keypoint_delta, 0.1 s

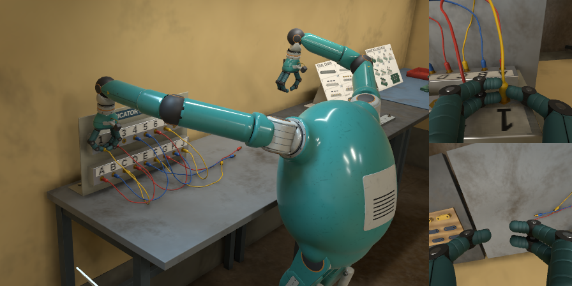R 346 557 2100, -3 100 4, -77 0 -63, 24, tips 0 -21 129, 12 20 130, -12 20 130. L -352 679 1639, -6 100 7, -75 0 -67, 4, tips 0 16 131, 12 -6 133, -12 -5 133. Base. Camera 861, 2 36 93, 100 -5 0

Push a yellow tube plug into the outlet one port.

R501500500496501496503501502t500500500i500500500m500500500 L490501509502500506495500500t500478484i500519486m500521485 B500500500
